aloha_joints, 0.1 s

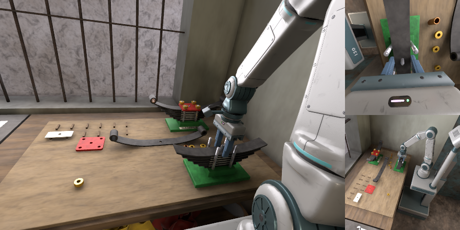R joints 19 7 7 137 -1 37 -102, 374 -70 116, 0 0 -100, 100 2 0, 45. Torso joints 495. Base. Camera -32 256 462, 86 -27 -44, -25 -96 11
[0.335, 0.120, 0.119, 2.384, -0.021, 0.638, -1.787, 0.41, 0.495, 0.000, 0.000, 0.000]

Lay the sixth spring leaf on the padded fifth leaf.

[0.334, 0.122, 0.119, 2.383, -0.022, 0.637, -1.786, 0.50, 0.495, 0.000, 0.000, 0.000]
